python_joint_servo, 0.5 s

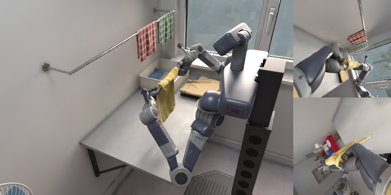R joints 67 64 -52 116 -63 76 -60, 385 -94 1151, -8 98 19, 46 20 -86, 0, tips 17 39 124, 17 53 125, 6 45 63, -10 43 56, -22 42 51. L joints 70 46 -48 118 -70 70 -111, 387 118 1152, -21 -98 5, -95 22 22, 0, tips 18 -38 126, 16 -53 126, 7 -45 63, -10 -43 56, -22 -42 51. Torso joints 519. Base. Camera -117 1044 1808, 44 -70 -56, -87 -49 -7
right.servo_j([1.167, 1.114, -0.912, 2.025, -1.098, 1.318, -1.050])
right.gripper.move(0.000)
right.move_thumb(0.017, 0.039, 0.124)
right.move_index(0.017, 0.053, 0.125)
right.move_middle(0.006, 0.045, 0.063)
right.move_ring(-0.010, 0.043, 0.056)
right.move_little(-0.022, 0.042, 0.051)
left.servo_j([1.217, 0.805, -0.846, 2.065, -1.215, 1.224, -1.944])
left.gripper.move(0.000)
left.move_thumb(0.018, -0.038, 0.126)
left.move_index(0.016, -0.053, 0.126)
left.move_middle(0.007, -0.045, 0.063)
left.move_ring(-0.010, -0.043, 0.056)
left.move_little(-0.022, -0.042, 0.051)
torso.move(0.519)
base.move(0.000, 0.000, 0.000)

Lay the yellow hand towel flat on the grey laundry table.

right.servo_j([1.208, 0.903, -0.903, 2.133, -1.275, 1.226, -1.490])
right.move_thumb(0.016, 0.051, 0.120)
right.move_index(0.019, 0.042, 0.121)
right.move_ring(-0.010, 0.044, 0.056)
right.move_little(-0.021, 0.041, 0.052)
left.servo_j([1.236, 0.772, -0.855, 2.078, -1.221, 1.235, -1.973])
left.move_thumb(0.016, -0.055, 0.120)
left.move_index(0.019, -0.039, 0.121)
left.move_little(-0.021, -0.041, 0.051)
